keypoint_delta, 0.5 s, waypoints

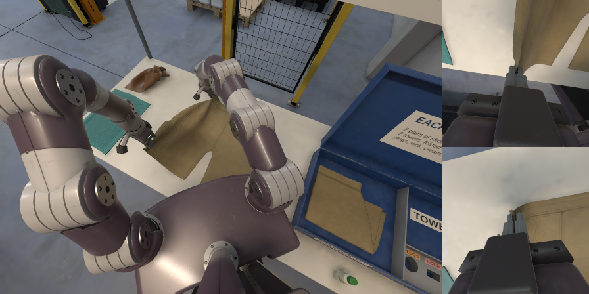R -42 736 666, 14 96 26, 89 0 -46, 7. L -295 648 327, 0 100 1, 88 1 -47, 5. Base. Head -20 64. Camera 1612, 0 90 44, 100 0 0

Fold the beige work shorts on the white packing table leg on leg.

R510486495505500498497500503 L532469484497500501506500496 B500500500 E501500
